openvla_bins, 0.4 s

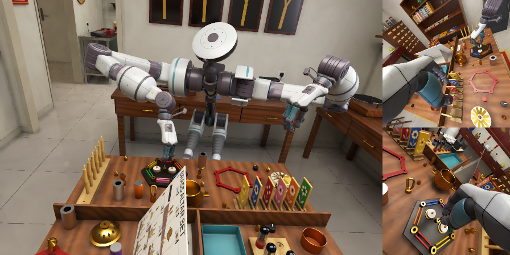R -116 134 1117, -22 86 46, 24 50 -83, 2, tips 23 46 154, 30 67 152, 6 70 152. L 401 -10 953, -8 89 45, 84 -18 52, 38, tips 21 -29 153, 30 -87 155, 5 -87 155. Base. Camera 1475, 8 -89 -44

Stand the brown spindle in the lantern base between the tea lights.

128 133 131 132 128 128 0 128 128 128 128 128 128 128 128 128 128 128 128 128 128 128 82 128 128 128 128 128 128 128 128 128 128 128 128
